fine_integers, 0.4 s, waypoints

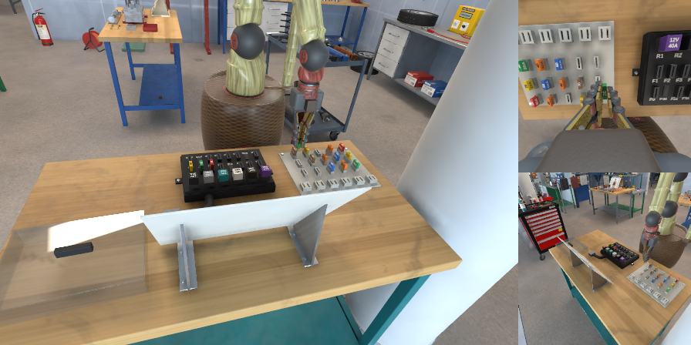R 375 154 108, 1 1 -100, 13 -99 -1, 8. Camera 1174 -132 606, -77 16 -61, 13 99 9
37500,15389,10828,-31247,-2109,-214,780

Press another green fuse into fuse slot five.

41240,-536,12053,-31370,-2118,-109,0
